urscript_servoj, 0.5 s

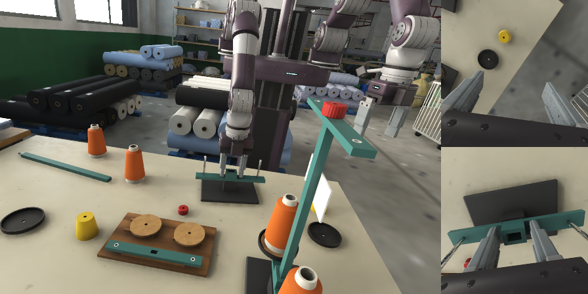R joints -16 66 28 54 0 32 -2, 518 -56 77, 0 0 -100, -31 95 0, 48. L joints 12 41 14 82 0 44 17, 518 290 281, 0 0 -100, -48 88 0, 94. Torso joints 832. Base. Camera 1172 37 460, -89 -19 -42, -25 96 10
servoj([-0.2816, 1.1573, 0.4855, 0.9381, 0.0043, 0.5599, -0.0393]) # right
rq_move(123) # right
servoj([0.2158, 0.7182, 0.2358, 1.4272, -0.0033, 0.7598, 0.2900]) # left
rq_move(0) # left
set_torso([0.832])
set_base([0.000, 0.000, 0.0000])

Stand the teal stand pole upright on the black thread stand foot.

servoj([-0.2694, 1.0206, 0.4872, 1.0238, 0.0440, 0.6317, 0.0915]) # right
servoj([0.2157, 0.7188, 0.2354, 1.4264, -0.0033, 0.7605, 0.2901]) # left
